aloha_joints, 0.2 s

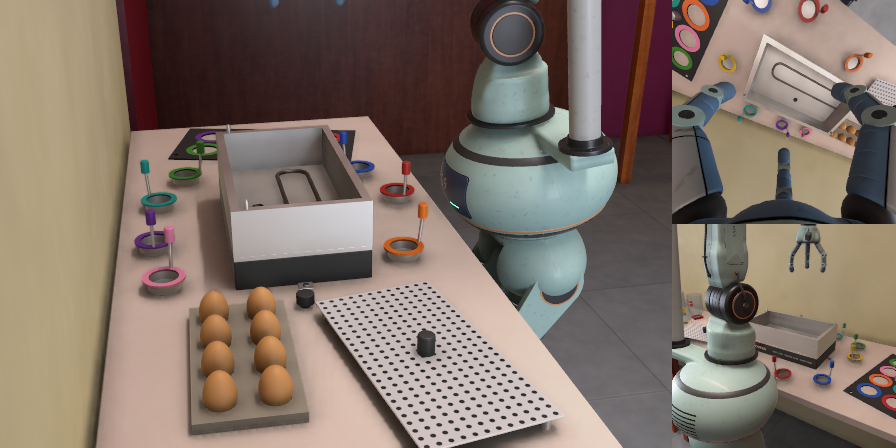R joints 11 -9 108 1 73 -98, 340 -62 413, 1 0 -100, 6 100 0, 116, tips 0 -67 147, 57 33 147, -57 33 147. Torso joints 284. Base. Camera 584 1468 655, -17 -90 -41, -98 19 -1
[0.190, -0.160, 1.894, 0.024, 1.277, -1.709, 0.82, 0.000, -0.067, 0.147, 0.057, 0.033, 0.147, -0.057, 0.033, 0.147, 0.284, 0.000, 0.000, 0.000]

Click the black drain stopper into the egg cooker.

[0.090, -0.167, 1.795, 0.009, 1.382, -1.492, 0.70, 0.000, -0.062, 0.147, 0.047, 0.027, 0.147, -0.047, 0.027, 0.147, 0.284, 0.000, 0.000, 0.000]
